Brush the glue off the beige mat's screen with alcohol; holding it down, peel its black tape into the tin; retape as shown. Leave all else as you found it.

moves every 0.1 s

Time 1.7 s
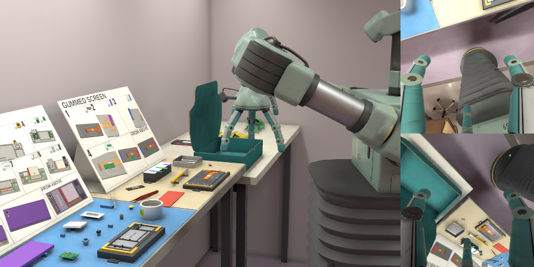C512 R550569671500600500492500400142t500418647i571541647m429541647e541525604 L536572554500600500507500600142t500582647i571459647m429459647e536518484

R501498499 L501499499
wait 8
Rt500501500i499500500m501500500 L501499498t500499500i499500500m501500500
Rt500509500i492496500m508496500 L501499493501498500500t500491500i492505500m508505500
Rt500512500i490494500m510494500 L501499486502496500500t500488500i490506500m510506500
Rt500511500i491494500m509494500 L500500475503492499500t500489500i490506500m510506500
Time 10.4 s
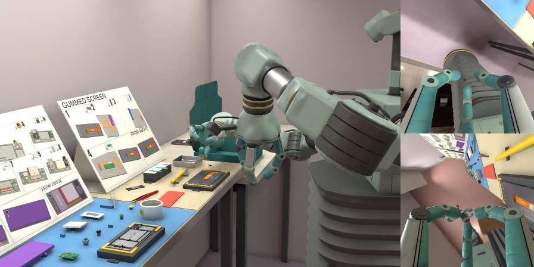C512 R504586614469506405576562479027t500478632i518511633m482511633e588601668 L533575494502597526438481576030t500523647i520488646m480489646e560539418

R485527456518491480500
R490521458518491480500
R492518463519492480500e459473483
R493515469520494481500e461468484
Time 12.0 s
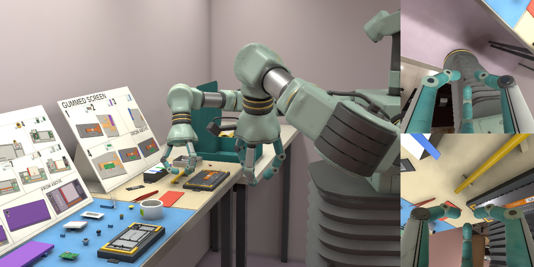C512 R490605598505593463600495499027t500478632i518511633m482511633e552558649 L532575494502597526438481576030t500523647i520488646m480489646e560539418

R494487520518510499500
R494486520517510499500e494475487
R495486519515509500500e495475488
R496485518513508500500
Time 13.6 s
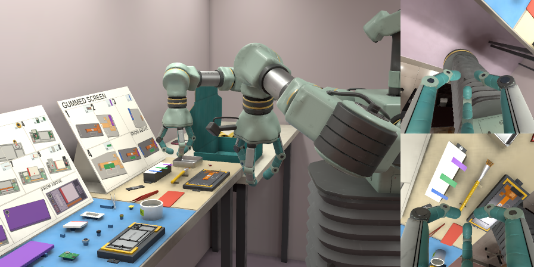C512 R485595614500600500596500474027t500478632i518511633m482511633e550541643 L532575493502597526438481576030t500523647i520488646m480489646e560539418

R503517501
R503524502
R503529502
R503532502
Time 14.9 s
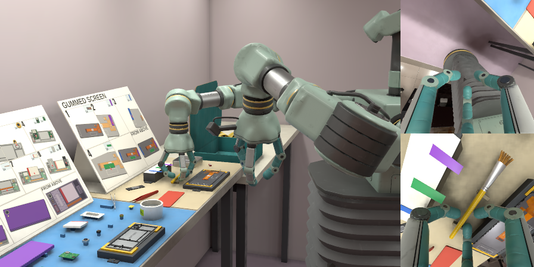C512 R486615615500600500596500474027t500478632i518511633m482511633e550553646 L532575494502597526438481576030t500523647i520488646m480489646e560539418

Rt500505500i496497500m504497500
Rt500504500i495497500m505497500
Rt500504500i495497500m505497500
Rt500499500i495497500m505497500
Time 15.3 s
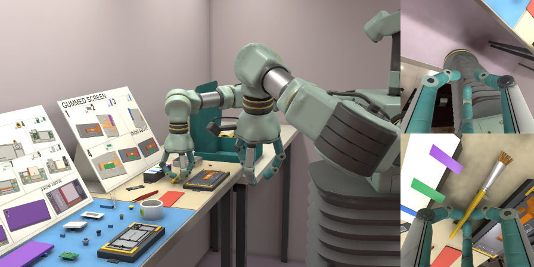C512 R486615615500600500596500474014t500485633i513508633m487508633e550553646 L532575494502597526438481576030t500523647i520488646m480489646e560539418

Ri500500499m505497499
Rm505497499
Rt500505497i496497497m503498497
Rt500510495i490494494m506496494
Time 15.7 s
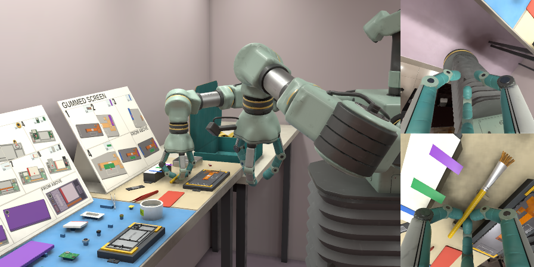C512 R486615615500600500596500474012t500482633i512507632m491506633e550553646 L532575494502597526438481576030t500523647i520488646m480489646e560539418

Rt500513493i486491490m510493490
Rm510492491
Rt500511493i490492491m511492490
Ri490492492m511492491
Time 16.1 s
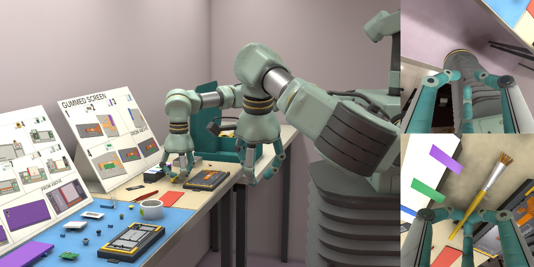C512 R486615615500600500596500474005t500486632i506506630m494506630e550553646 L532575494502597526438481576030t500523647i520488646m480489646e560539418

hold
hold
R502493500t500512492i489491490m512491490
R502486500i488491490m512491489
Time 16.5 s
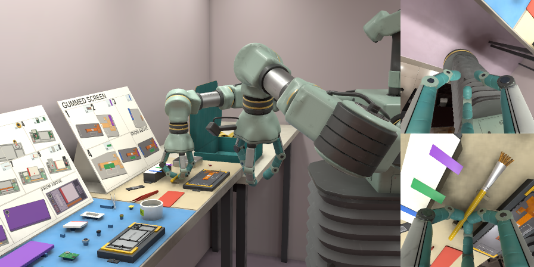C512 R486614615500600500596500474005t500486632i506506630m494506631e550552646 L532575494502597526438481576030t500523647i520488646m480489646e560539418

R501476500
R500470497t500513491i488491489
R498471484497500502500
R496476468494500504500
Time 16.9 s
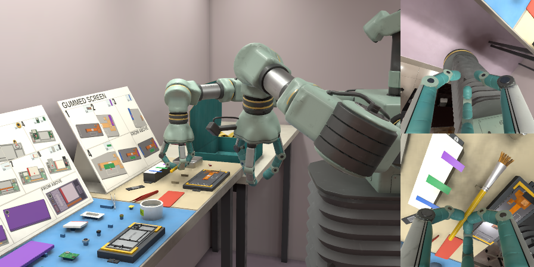C512 R486606614499600499596500473004t500486632i506506630m494505631e550547645 L533575494502597526438481576030t500523647i520488646m480489646e560539418

R495482455491500507500
R493486448490501508500
R493488444490501508500
R493489443489501508500
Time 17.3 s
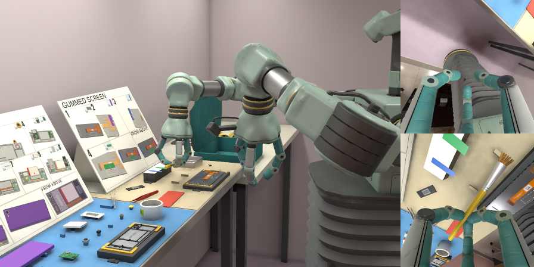C512 R483601596491599489596506472004t500486632i506506630m494505631e547548641 L532575494502597526438481576030t500523647i520488646m480489646e560539418

R492489443489501509500
R492489443489501509500
R492489444489501509500
R493489444489501509500
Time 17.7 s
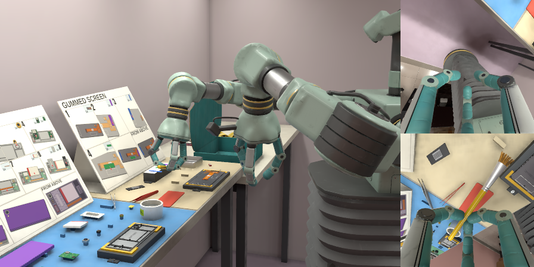C512 R479597578482596478595511471004t500486632i506506630m494505631e544551635 L532575493502597526438481576030t500523647i520488646m480489646e560539418

R493489444489501509500
R492489444489501509500
R492489444489501509500
R493490443489501509500
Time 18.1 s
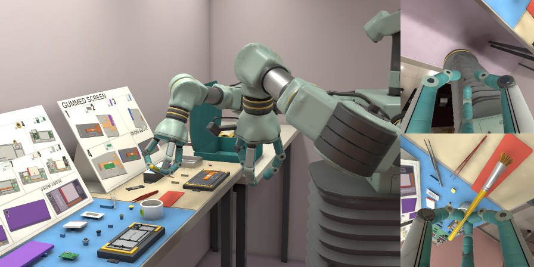C512 R475593555470589465593518467004t500486632i506506630m494505631e540555627 L532575493502597526438481576030t500523647i520488646m480489646e560539418

R493489444489501509500
R493489444489501509500
R492489444489501509500
R492490445489501509500
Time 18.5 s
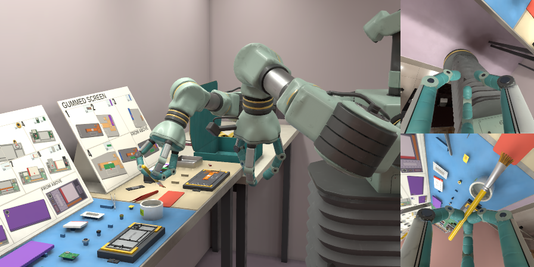C512 R472590535461580455590523464004t500486632i506506630m494505631e536559617 L532575493502597526438481576030t500523647i520488646m480489646e560539418

R493491450490501508500
R494491457491500507500
R496493467493500505500
R498494478495500504500
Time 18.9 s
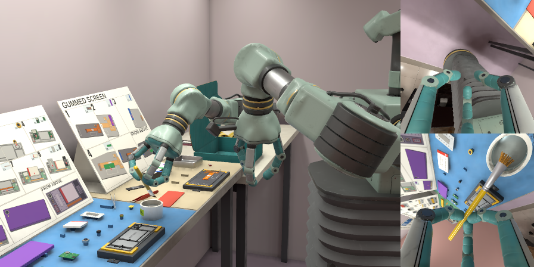C512 R469587518455571447588526461004t500486632i506506630m494505631e534562606 L532575493502597526438481576030t500523647i520488646m480489646e560539418

R500496488
hold
hold
Ri489490489
hold
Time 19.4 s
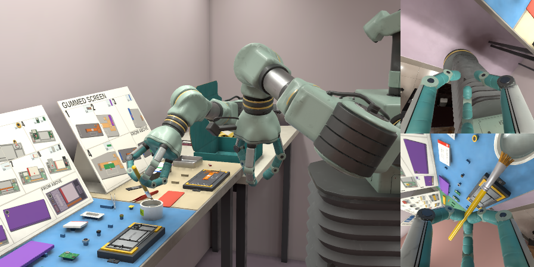C512 R468586515453569445587527460004t500486632i506506630m494505631e534563604 L532575493502597526438481576030t500523647i520488646m480489646e560539418

hold
hold
R501498502
hold
R501498502
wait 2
R500495498
R499494496500501501500
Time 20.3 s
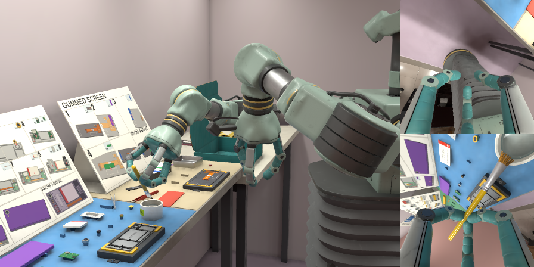C512 R468586515453569445587527460004t500486632i506506630m494505631e534563604 L532575493502597526438481576030t500523647i520488646m480489646e560539418

R499498497
R500506501
R501513506
R502517508
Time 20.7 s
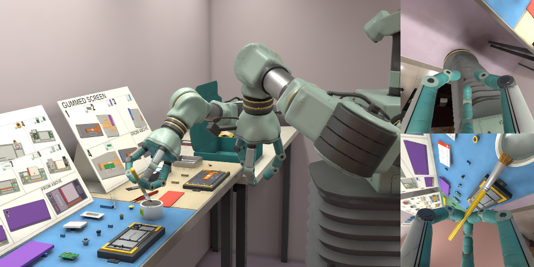C512 R468588515452569446587528459004t500486632i506506630m494505631e534563604 L532575493502597526438481576030t500523647i520488646m480489646e560539418

R502516509
R502513507
R502508505
R502502502
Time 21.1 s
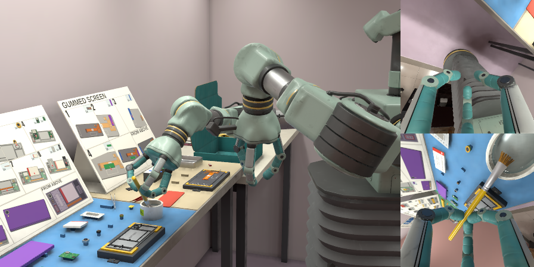C512 R468593517452569446587528459004t500486632i506506630m494505631e535567606 L532575493502597526438481576030t500523647i520488646m480489646e560539418

R501492499
R500484496
R500476492
R501473493
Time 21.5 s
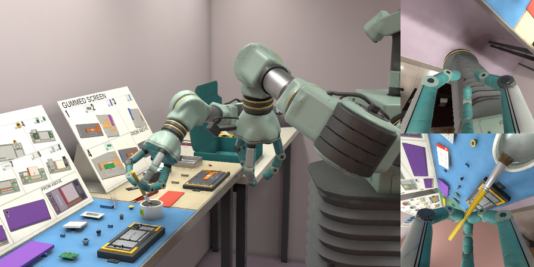C512 R467588515452569446587528459004t500486632i506506630m494505631e534565605 L532575493502597526438481576030t500523647i520488646m480489646e560539418

R505476504500499498500
R509484521500498495500
R513493538500497492500
R516499550500496491500
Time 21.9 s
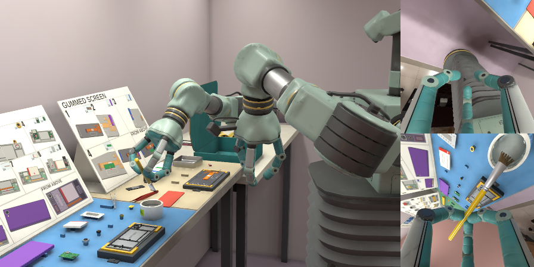C512 R470583520457571445589524461004t500486632i506506630m494505631e535560609 L532575493502597526438481576030t500523647i520488646m480489646e560539418

R519503555500495490500
R520505556500495490500
R520505555501495490500
R520505555501496490500
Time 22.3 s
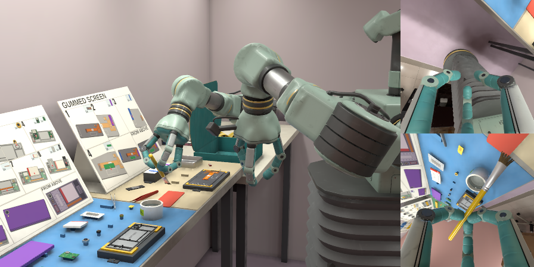C512 R476585540468576443593513466004t500486632i506506630m494505631e539561625 L532575493502597526438481576030t500523647i520488646m480489646e560539418

R520505556501496490500
R519505556500496490500
R519505556500495490500
R519505556500495489500
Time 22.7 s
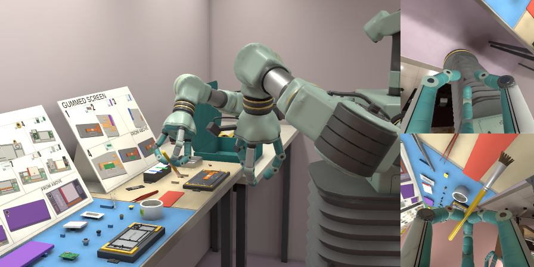C512 R484588561482579442596501471004t500486632i506506630m494505631e545562639 L532575493502597526438481576030t500523647i520488646m480489646e560539418

R519506556501495489500
R519505556501496490500
R520505555501496490500
R520505556501496490500
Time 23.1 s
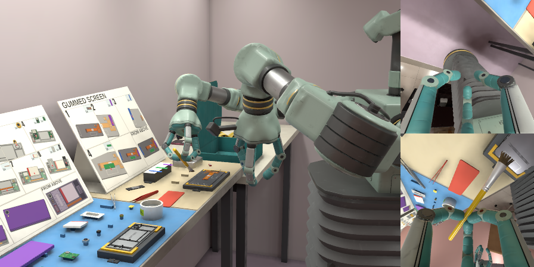C512 R490590578493581442596490475004t500486632i506506630m494505631e552561649 L532575493502597526438481576030t500523647i520488646m480489646e560539418

R519505555501495490500
R518506554500495490500
R517511546500496491500i489489489m512491490
R514515536500497493500
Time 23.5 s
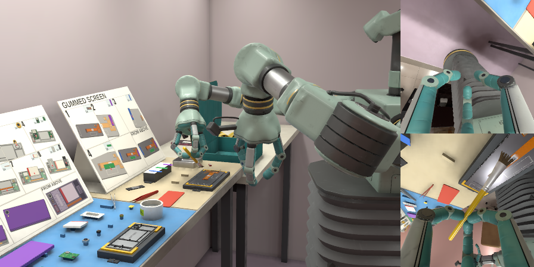C512 R497594599507581442596478481004t500486632i506505630m494505631e558560657 L533575494502597526438481576030t500523647i520488646m480489646e560539418

R509518521501498496500
R504518507
R500512495
R497505486
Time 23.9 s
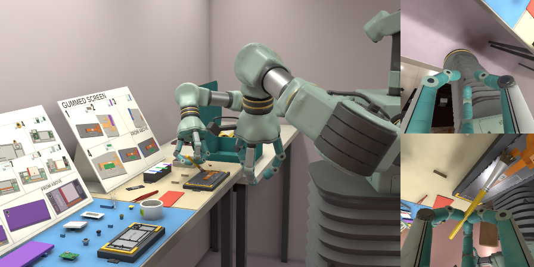C512 R499599601510581442595476482004t500486632i506505630m494505631e559562658 L532575494502597526438481576030t500523647i520488646m480489646e560539418

R493500476
R491499469
R489499464
R488499463
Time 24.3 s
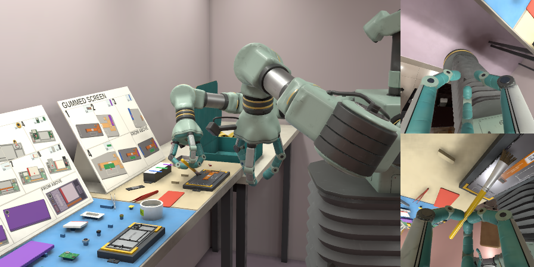C512 R495600591510581443595476482004t500486632i506505630m494505631e554562653 L532575494502597526438481576030t500523647i520488646m480489646e560539418

R488499463
R488499463
R489499463
R489499465
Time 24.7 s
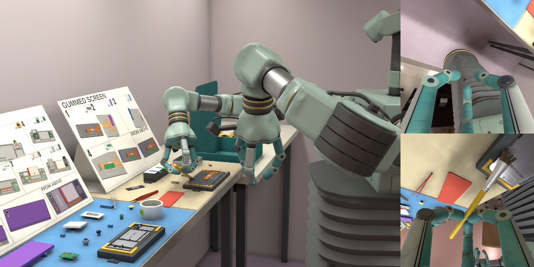C512 R490600578510581443595475482004t500486632i506505630m494505631e548562644 L532575494502597526438481576030t500523647i520488646m480489646e560539418

R491499470
R493499478
R499499493
R504499508
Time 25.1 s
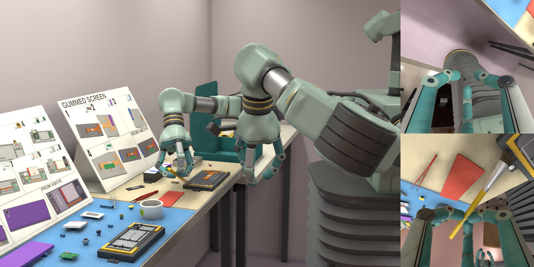C512 R488600571510582443595476482004t500486632i506505630m494505631e544562637 L532575493502597526438481576030t500523647i520488646m480489646e560539418

R509499522
R512499531
R514503540500501499500i488491489m513491488
R515503543
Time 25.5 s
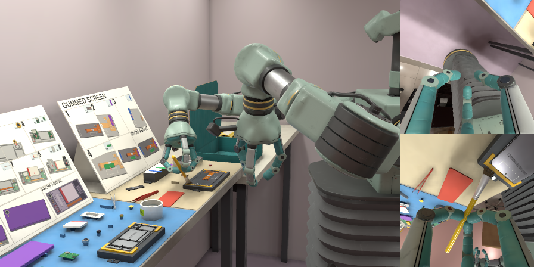C512 R491599580510581442595476482004t500486632i505505630m494506631e548562643 L533575493502597526438481576030t500523647i520488646m480489646e560539418

R515504543
R515504542
R516505541
R515501537t500512493
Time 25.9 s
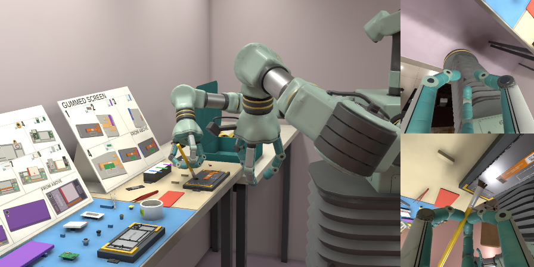C512 R496600593510581442595476482004t500486631i505506630m494506631e555562653 L532575494502597526438481576030t500523647i520488646m480489646e560539418

R513500531
R510500523
R504500508
R499501494
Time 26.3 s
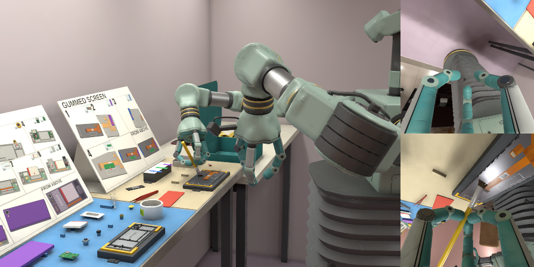C512 R499600601510581442595475482004t500486632i505506631m494506631e559562658 L533575494502597526438481576030t500523647i520488646m480489646e560539418

R493501479
R490500469
R489499464
R489499463
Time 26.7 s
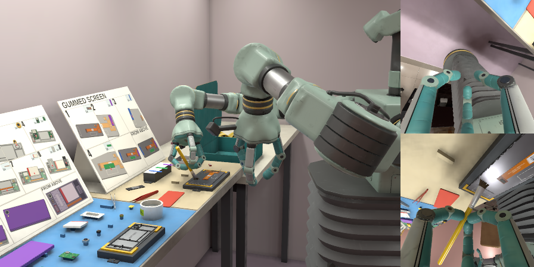C512 R495600592510581443595475482004t500486632i505506631m494506631e554562653 L532575494502597526438481576030t500523647i520488646m480489646e560539418

R489499463
R488499463
R488499463
R488499464
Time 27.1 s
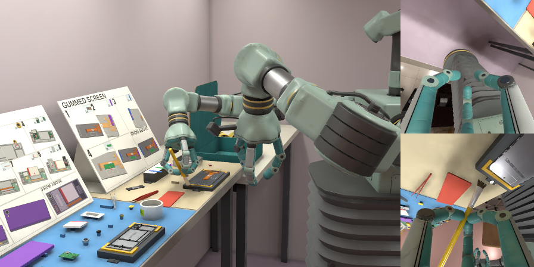C512 R491600579510581443595475482004t500486632i505506631m494506631e548563643 L532575494502597526438481576030t500523647i520488646m480489646e560539418

R491499470
R494498477
R497498487
hold
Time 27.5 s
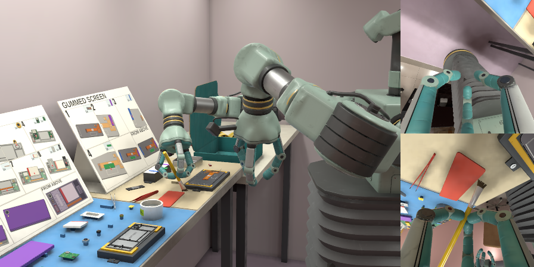C512 R488600570510581442595475482004t500486632i505506631m494506631e544562637 L532575493502597526438481576030t500523647i520488646m480489646e560539418

hold
hold
R502492500500500501500
R503485500501501503500
R507483499503505507500
